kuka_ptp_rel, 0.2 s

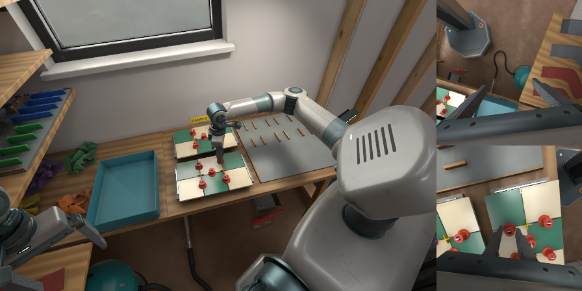R joints 85 30 -84 100 -94 93 -151, 606 -115 84, 0 0 -100, -66 75 0, 35. L joints -4 120 16 113 121 -88 27, 435 479 315, 0 0 -100, 0 100 0, 128. Torso joints 610. Base. Camera 88 289 817, 56 -43 -70, -65 -75 -6

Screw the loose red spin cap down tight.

R: PTP_REL {A1 -0.35, A2 -0.04, A3 -0.18, A4 -0.07, A5 -0.36, A6 -0.29, A7 -0.05}
